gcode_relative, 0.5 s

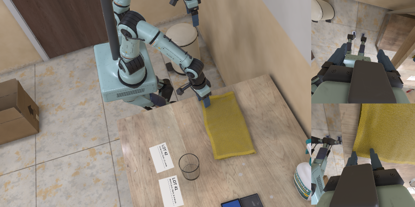R 206 -463 26, 9 -5 -99, 28 -96 7, 40. L 292 -58 167, 0 0 -100, 0 -100 0, 94. Camera 19 -1342 1267, -2 61 -79, 95 -23 -19

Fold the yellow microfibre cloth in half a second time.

T1 G91 G1 X25.3 Y4.3 Z23.4 A0.4 B-2.9 C-7.3 S45.5
